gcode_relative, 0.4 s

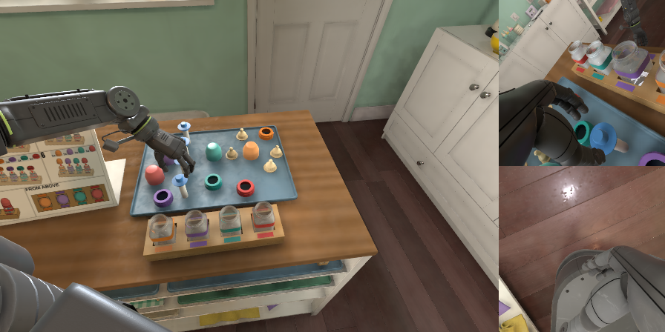R 181 -242 402, 47 68 -56, -40 -40 -83, 81, tips 13 -10 103, 18 89 104, 3 90 105, -11 90 102, -24 88 86. L 441 364 883, 0 0 -100, -18 98 0, 47, tips 13 -9 105, 20 -69 105, 6 -68 105, -8 -34 56, -18 -33 50. Base. Head 22 48. Camera 125 30 1365, 62 25 -74, 38 -93 0

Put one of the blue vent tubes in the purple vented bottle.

T2 G91 G1 X0.0 Y0.1 Z-18.2 A-0.3 B0.3 C-0.1 S30.1
T2 M100 (thumb) 0.1 -3.7 0.1
T2 M100 (index) 0.0 2.5 0.1
T2 M100 (middle) 0.0 2.5 0.1
